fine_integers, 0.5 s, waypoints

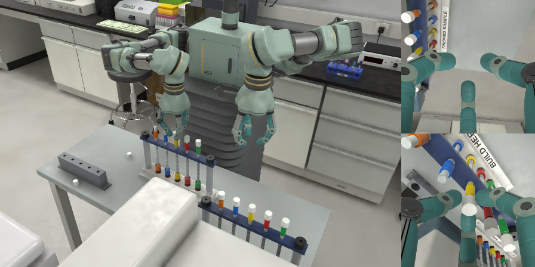R 467 44 226, 2 -1 -100, -34 94 -1, 18, tips 0 -16 146, 15 9 146, -15 9 146. L 519 316 339, 0 0 -100, -78 -62 0, 32, tips 0 24 147, 21 -12 147, -21 -12 147. Base. Camera 1181 557 831, -71 -42 -57, -51 86 1
46707,4434,22559,-5358,30734,-153,1825,0,-1622,14646,1533,900,14606,-1499,880,14615,51897,31617,33927,28254,-13682,37,3181,0,2385,14663,2076,-1200,14666,-2070,-1193,14678,0,0,0

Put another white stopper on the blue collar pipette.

46657,4399,24025,-5358,30729,-127,2837,0,-2228,14675,1917,1146,14608,-1883,1126,14616,51880,31607,33940,28256,-13685,36,3145,0,2394,14662,2025,-1166,14667,-2106,-1135,14680,-3,-2,0
